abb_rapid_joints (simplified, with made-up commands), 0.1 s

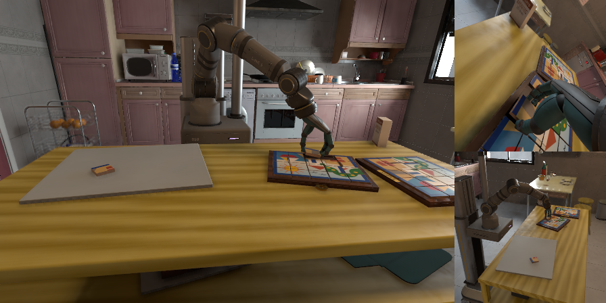R joints -1 42 41 90 -12 33 -36, 459 313 855, -3 -13 -99, 30 95 -13, 41, tips 12 13 104, 18 66 105, 3 66 105. Torso joints 490. Base. Camera 1123 -36 1095, -93 12 -33, 12 99 2
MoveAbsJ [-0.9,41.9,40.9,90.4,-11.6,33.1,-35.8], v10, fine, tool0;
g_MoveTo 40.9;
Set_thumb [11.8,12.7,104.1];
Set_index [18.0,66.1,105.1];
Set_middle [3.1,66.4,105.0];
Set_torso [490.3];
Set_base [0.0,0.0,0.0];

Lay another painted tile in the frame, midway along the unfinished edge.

MoveAbsJ [-1.0,42.3,40.7,90.5,-11.8,32.6,-35.9], v20, fine, tool0;
g_MoveTo 26.1;
Set_thumb [11.7,17.5,103.6];
Set_index [17.9,63.5,105.0];
Set_middle [3.1,65.4,104.4];
Set_base [0.1,0.1,0.0];
